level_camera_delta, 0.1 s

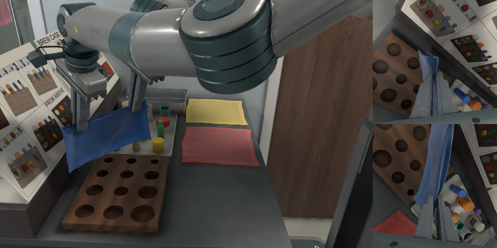R -137 343 775, -22 95 24, -68 -33 66, 7. L -252 343 665, -22 95 24, -68 -32 66, 8. Base. Camera 571, 1 46 89, 100 -1 0

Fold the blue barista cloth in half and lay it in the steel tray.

R490497501501504502501 L486496505501503502499 B500500500
